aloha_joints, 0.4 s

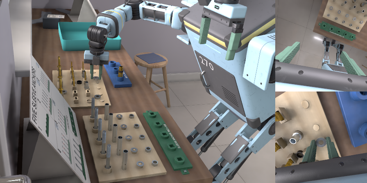R joints 119 66 -102 106 -94 77 -29, 484 -375 36, 0 0 -100, -93 35 0, 27. L joints 24 137 39 108 143 -95 41, 368 278 419, 0 0 -100, 0 -100 0, 110. Torso joints 352. Base. Camera 907 907 689, -40 -79 -47, -91 41 9
[0.421, 2.392, 0.688, 1.893, 2.497, -1.661, 0.721, 1.00, 2.084, 1.154, -1.776, 1.842, -1.643, 1.349, -0.511, 0.24, 0.352, 0.000, 0.000, 0.000]

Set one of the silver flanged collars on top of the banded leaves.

[0.421, 2.392, 0.688, 1.894, 2.497, -1.661, 0.722, 1.00, 2.185, 1.273, -1.692, 2.083, -1.578, 1.512, -0.385, 0.01, 0.352, 0.000, 0.000, 0.000]
